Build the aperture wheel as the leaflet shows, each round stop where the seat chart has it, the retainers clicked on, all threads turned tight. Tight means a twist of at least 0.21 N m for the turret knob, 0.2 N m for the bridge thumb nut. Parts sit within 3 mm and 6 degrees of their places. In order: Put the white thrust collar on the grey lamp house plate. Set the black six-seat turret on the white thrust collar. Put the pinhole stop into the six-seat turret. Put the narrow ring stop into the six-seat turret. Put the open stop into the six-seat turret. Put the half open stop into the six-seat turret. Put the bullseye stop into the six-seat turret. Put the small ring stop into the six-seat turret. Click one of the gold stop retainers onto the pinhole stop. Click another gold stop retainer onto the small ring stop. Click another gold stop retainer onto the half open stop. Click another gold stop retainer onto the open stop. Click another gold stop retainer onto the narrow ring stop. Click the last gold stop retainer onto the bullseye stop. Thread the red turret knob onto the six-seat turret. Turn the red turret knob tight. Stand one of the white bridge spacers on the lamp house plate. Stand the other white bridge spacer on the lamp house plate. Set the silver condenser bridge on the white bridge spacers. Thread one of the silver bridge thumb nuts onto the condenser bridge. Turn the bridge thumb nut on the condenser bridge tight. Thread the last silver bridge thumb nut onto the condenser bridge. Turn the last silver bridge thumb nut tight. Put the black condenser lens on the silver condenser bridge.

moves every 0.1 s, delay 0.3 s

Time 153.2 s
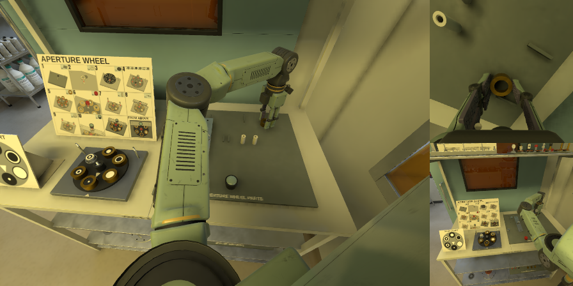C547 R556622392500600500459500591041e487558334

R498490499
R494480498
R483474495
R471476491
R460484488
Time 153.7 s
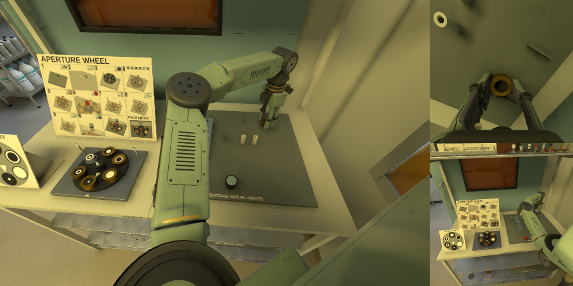C547 R555619392500600500459500591041e486556333

R452491485499499500500
R448495483499498500500
R448497483499497500500e451498481
R448497484499496500500e452505480
R448497484499495500500e456504478
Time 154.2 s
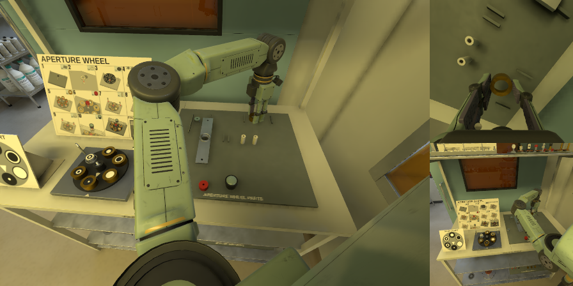C547 R536610386500600501458500591041e465549326

R448497484499494500500
R449497484499494501500
R448497483499495501500
R447497483500495500500
R448497484500494500500
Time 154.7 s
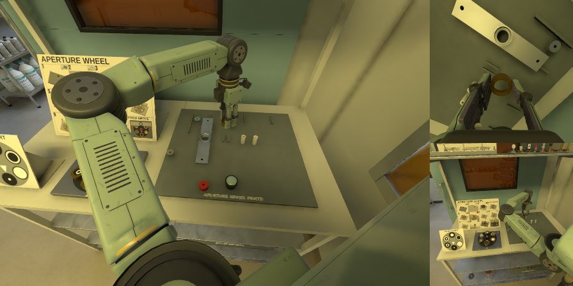C547 R508608377501600500450500587041e441550312

R448497484499494500500
R449497484499495500500
R448497484499495501500
R447496483499494501500
R449496484500494500500
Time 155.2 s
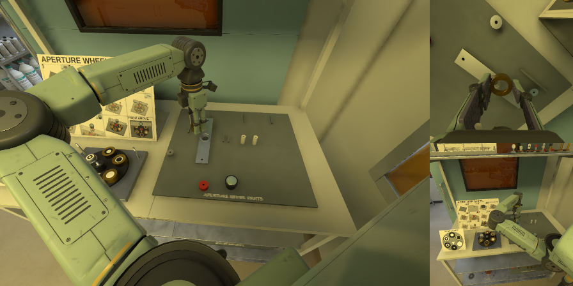C547 R480607368501600500442500581041e424549293

R448497484500494500500
R448497484500495500500
R448497484500495501500
R448497483499494501500
R449497483499494500500
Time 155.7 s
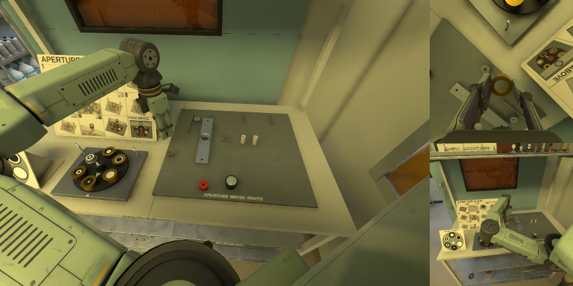C547 R452605359501600500434500575041e414550274

R449497484500495500500
R447496484500495501500
R449496484500495501500
R450498484500494500500
R452501485500494500500
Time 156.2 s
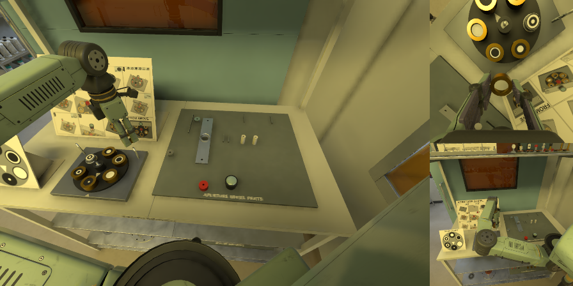C547 R423603349500600500426500568041e410551259

R461509488500496501500
R472516491500497501500
R485518495500497501500
R493516498
R499509500
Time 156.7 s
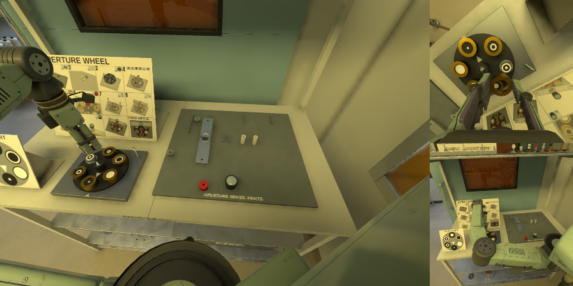C547 R399605342501600500420500561041e408555252

R500502500500500500500
hold
hold
R501507500
R501513499
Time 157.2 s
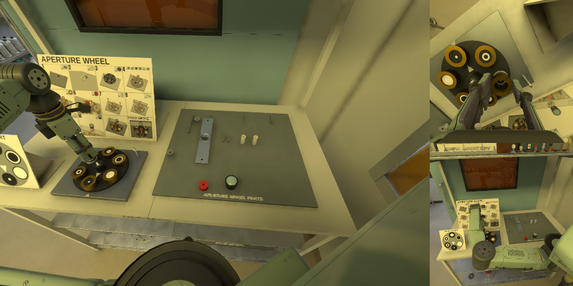C547 R396611341500600500419500559041e407557251

R500514499
R500512499
R500510500
R500508500
R500508500
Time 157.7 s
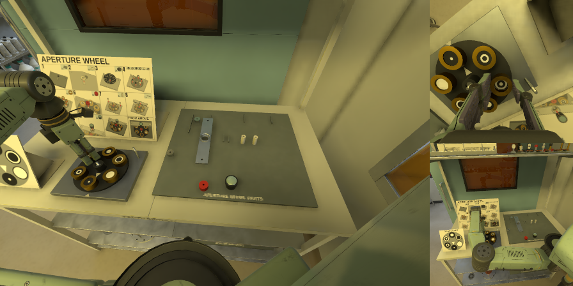C547 R396616340500600500419500559041e407559251

R500511500
hold
hold
R500504500
R500500500
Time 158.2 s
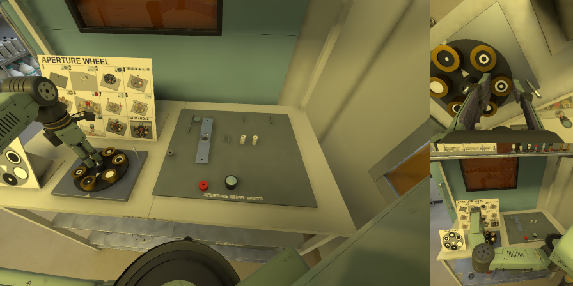C547 R396618341500600500419500559041e406561251

R500497500
R500494500
hold
hold
hold
hold
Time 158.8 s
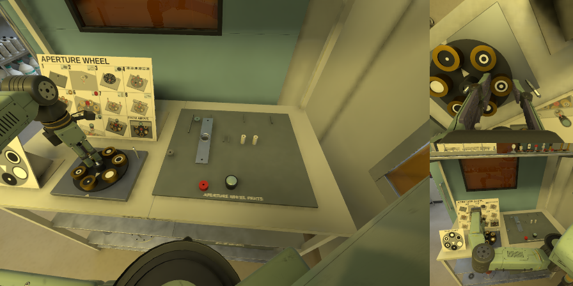C547 R396617340499600501419499559041e407560250

R500499499
R500502499499500499510
R500502500499500499509
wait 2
R500499499
R500493499
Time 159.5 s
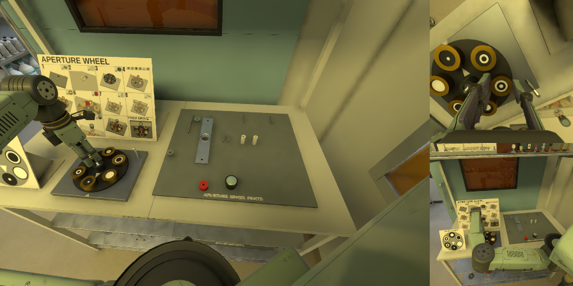C547 R396617341500600500419500559047e406560251

R500485500
R502475500
R505469499500500500491
R511471497
R520477496
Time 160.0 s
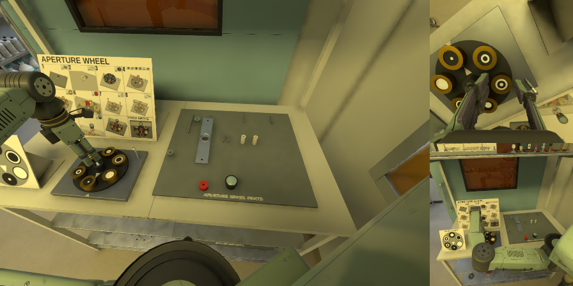C547 R396613340500600500419500559050e407557251

R530488493500497500500
R537497491500493500500
R542503489500488500500
R543505490500485499500
R544506490499483499500
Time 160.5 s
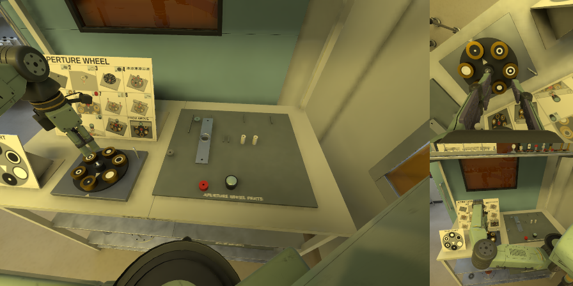C547 R407601338499600500417499556041e409550247

R544506490499482499500e500500498
R543506489500482499500e498506499
R543506489500482499500e500500500
R544506489500481499500e499503505
R543505491500482499500e498506509
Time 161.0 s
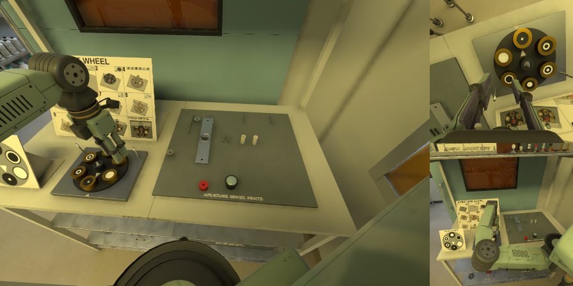C547 R430604332499600500404499529041e410548245

R544506490500482499500e500501510
R544505490500482499500e501501515
R543505490500482500500e499504518
R542506490500482499500e502501520
R544506489500481499500e501505524
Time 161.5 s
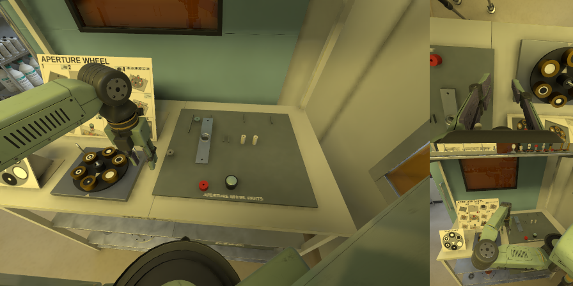C547 R454607327500600500400500495041e410549249

R544505489500481499500e503502526
R541505491499482499500e506496527
R539505491499482499500e506500530
R533504492500483500500e506501527
R527504493500484500500e506502524
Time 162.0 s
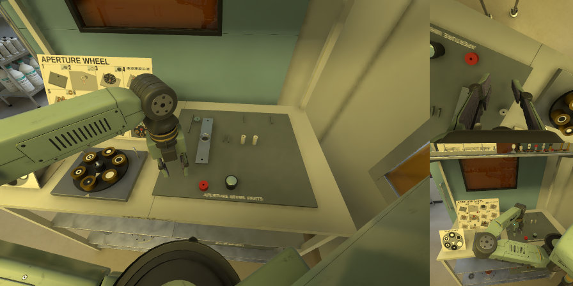C547 R478610321500600500408500462041e411548262

R519503495500488499500e504505518
R513502497500493499500e502507514
R507501499500497499500e501505508
hold
hold
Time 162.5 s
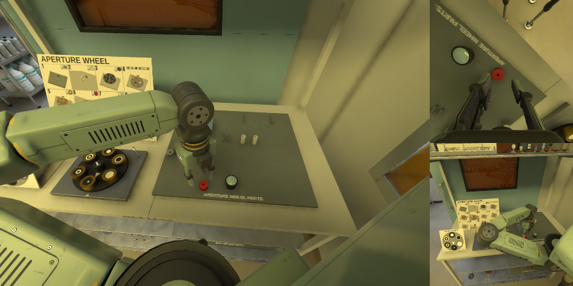C547 R493612318500600500421500438041e414550274

hold
R500510500
R500519499
R500523499
R500519500
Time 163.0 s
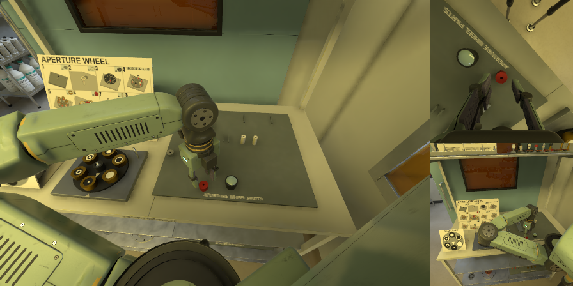C547 R494614318500600500422500437041e414551275

R500513500
R500505500
hold
R500500500
R500500500500500500477
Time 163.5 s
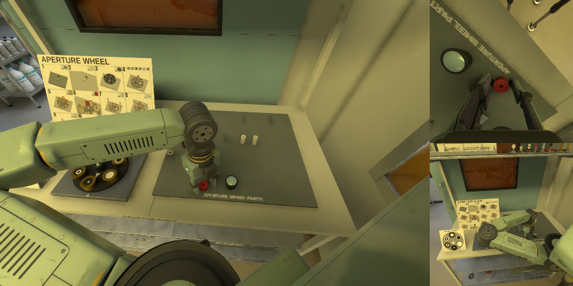C547 R494622317500600500422500437041e413554276

hold
hold
hold
hold
hold
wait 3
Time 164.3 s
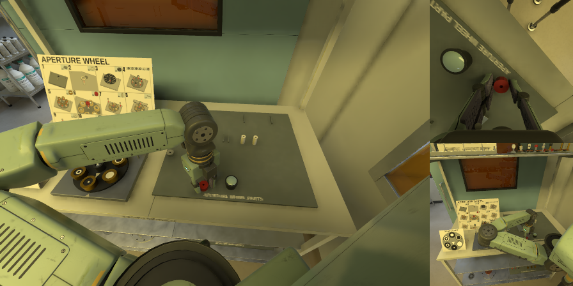C547 R494622317500600500422500437028e413554276

hold
hold
hold
R499493500
R497485501
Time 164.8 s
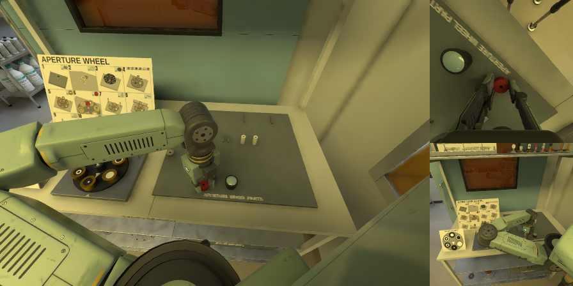C547 R494622317500600500422500437027e413554276

R491479502
R484477503
R474481504500498500500e492504476
R464487506500496500500
R459493507499492500500
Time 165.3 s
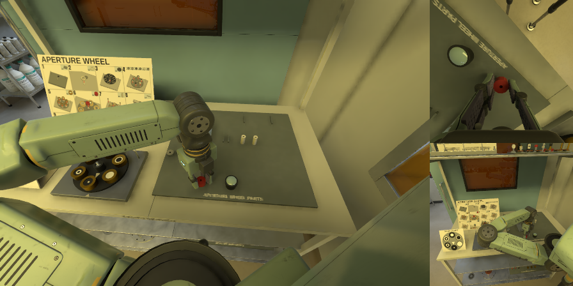C547 R490614318500600500422500437027e412552271

R458496508499488501500
R457498508500484501500
R457498508500482501500
R457497507500482501500
R456497508500482501500
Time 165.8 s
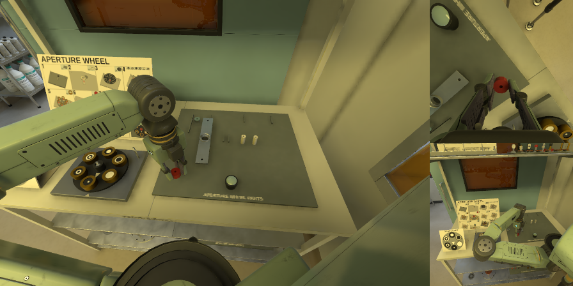C547 R468610322501600500435500424027e408555255

R457497508501482501500
R458497507500482501500
R457497507500482501500e500501489
R457497508500482501500
R457497508500482500500
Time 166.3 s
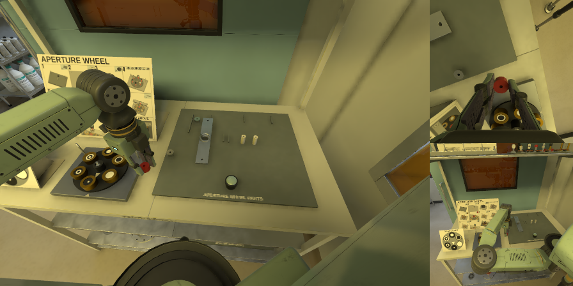C547 R445608326501600500464500407027e408555244

R458497508500482501500
R460497507501482501500
R462497507501482501500
R467498506500482501500
R473498505500483501500
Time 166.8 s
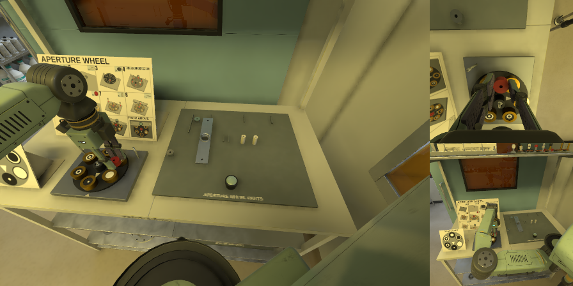C547 R422607330501600500497500400027e408554241

R481498503500488501500
R488499502500493500500
R494500501500496500500
hold
R500500500
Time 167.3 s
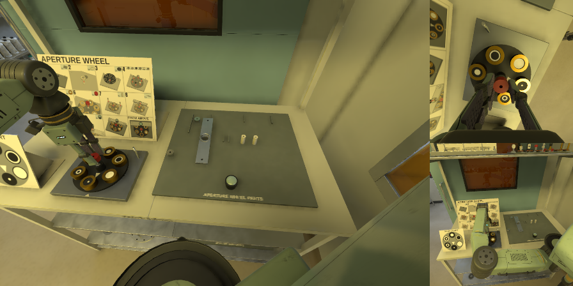C547 R409605332500600500523500403027e408553242

hold
R500501500
R501506500
R501511499
R500512499
R500510499
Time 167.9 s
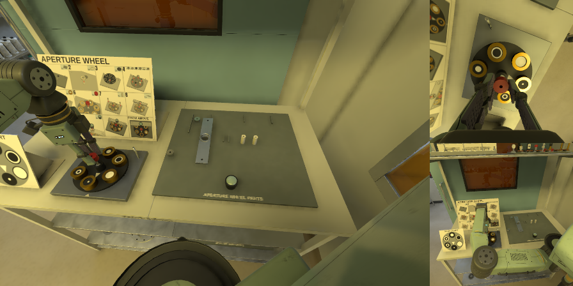C547 R409606332500600500524500403027e408553242

R500506500
R500502500
hold
hold
R500502500500522500500
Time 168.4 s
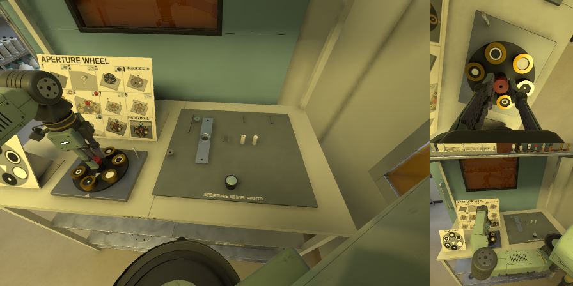C547 R409610332500600500524500403027e408555242

R500502500500545500500
R500502500500554500500e496516501
R500502500500554500500
R500502500500555500500
R500502500500555500500
R500502501500554500500
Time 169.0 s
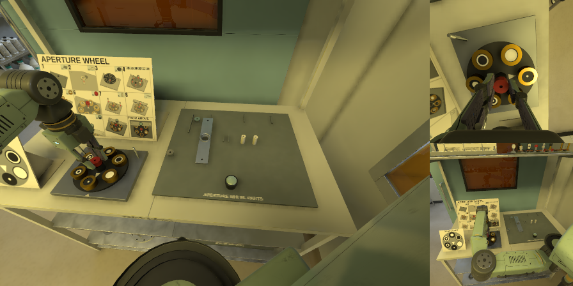C547 R409610332500600500455500411027e406560242

R501502501500554500500
R501502501500555500500e499504500
R501502500500555499500e501495499
R501502500500554499500
R501502500500554500500
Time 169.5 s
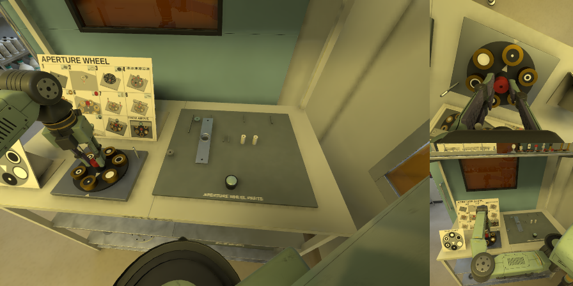C547 R409611332500600500400500491027e406564243

R502502500500555500500
R502502500500555500500e500499500
R502502500500555500500e501494499
R502502500500554500500
R502502499499555500500
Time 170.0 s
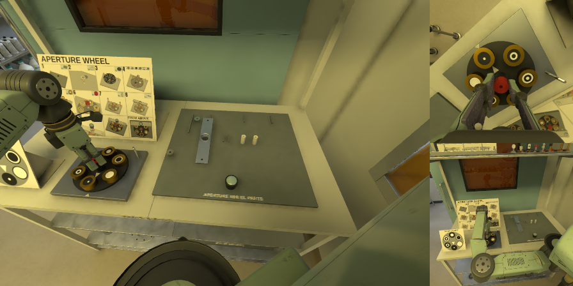C547 R408611332500600500440499580027e406564242

R502502499499556500500e500500500
R502502499499554500500e501494499
R502502499499555499500
R501502499499555499500
R501502498499554500500
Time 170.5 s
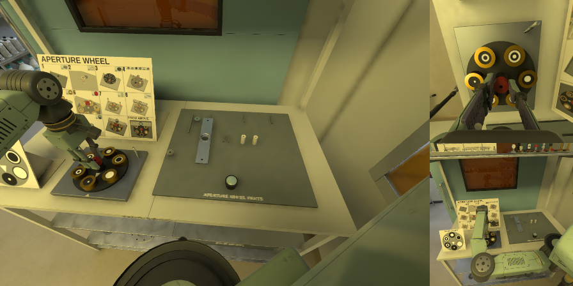C547 R408611332499600501535500594027e406564242

R501502498499554500500
R501502498499552500500
R501502499499533500500
R500502499499512500500
hold
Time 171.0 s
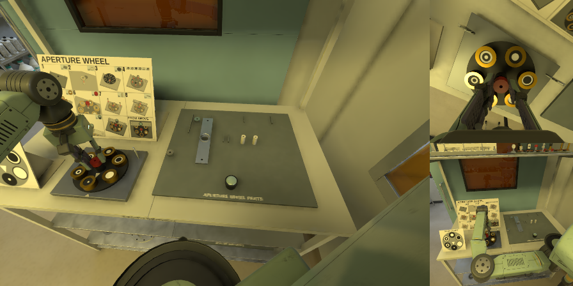C547 R409611332500600501598500522027e405568243

hold
R500502498499500500510
hold
hold
R500500500
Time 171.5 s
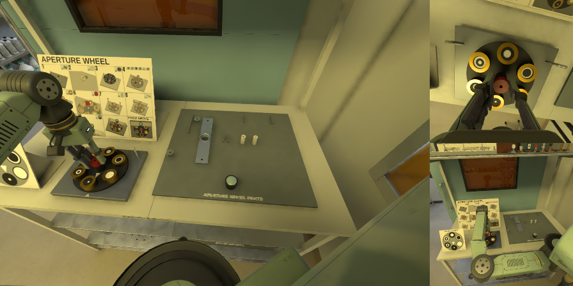C547 R409611332500600501599500512027e405568243

R500500500500497500500
R500500500500477500500
R500500500500456500500
R500499500500447500500
R500500500500444500500
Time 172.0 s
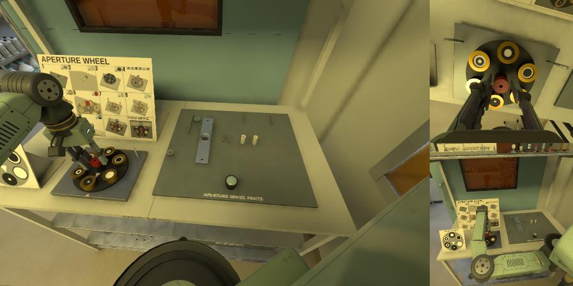C547 R409611332500600500597500526037e405568243

R500500500500444500500
R500500500500445500500
R500500500500444500500
R500500500500445500500
R500499500500445500500
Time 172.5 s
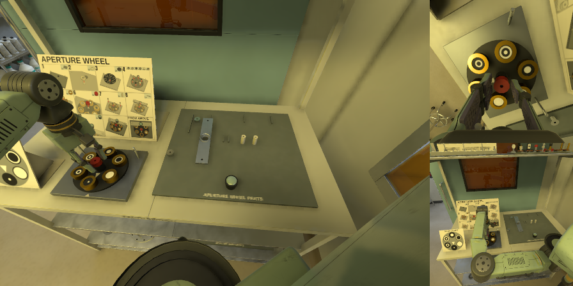C547 R409611332500600500529500596037e406563242

R500500500500444500500
R500500500500445500500
R500500500500444500500
R500500500500444500500
R500499500501445500500
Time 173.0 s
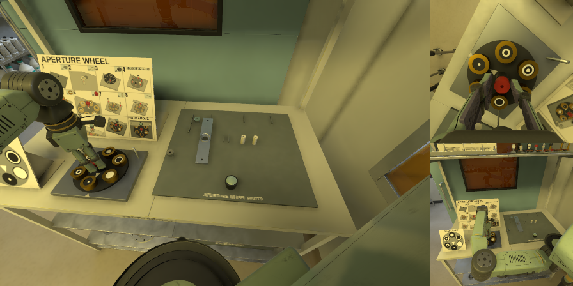C547 R409611332500600500432500574037e407557242

R500499500500445500500
R500500500500445500500e503492500
R500500500500445500500e500500500
R500500500500444500500
R500500500500444500500e500500500
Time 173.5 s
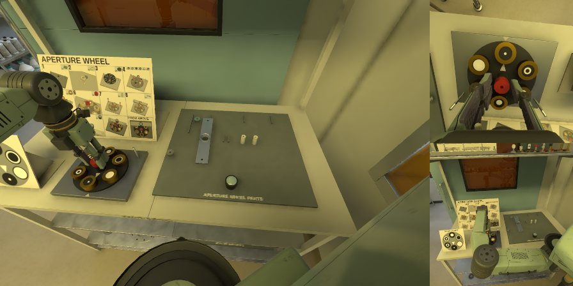C547 R409611332500600500402500479037e409550241

R500500500500445500500e499503500
R500500500500444500500e500500500
R500500500500444500500e499502500
R500500500500445500500
R500500500500446500500e500500500
